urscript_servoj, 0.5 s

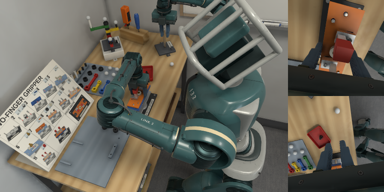R joints 129 76 -100 112 -70 111 -51, 353 -363 257, 1 0 -100, -100 0 -1, 18. L joints 102 1 -99 88 102 -83 -5, 402 -77 109, 0 0 -100, -100 0 0, 57. Torso joints 315. Base. Camera 37 580 931, 30 -59 -75, -93 -35 -10
servoj([2.2529, 1.3204, -1.7500, 1.9558, -1.2214, 1.9424, -0.8867]) # right
rq_move(214) # right
servoj([1.7827, 0.0242, -1.7207, 1.5321, 1.7853, -1.4414, -0.0917]) # left
rq_move(122) # left
set_torso([0.315])
set_base([0.000, 0.000, 0.0000])

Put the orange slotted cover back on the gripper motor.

servoj([2.2533, 1.3212, -1.7497, 1.9566, -1.2212, 1.9427, -0.8864]) # right
servoj([1.7855, 0.0255, -1.7188, 1.5449, 1.7840, -1.4424, -0.0805]) # left
rq_move(145) # left
set_base([0.000, 0.000, 0.0001])
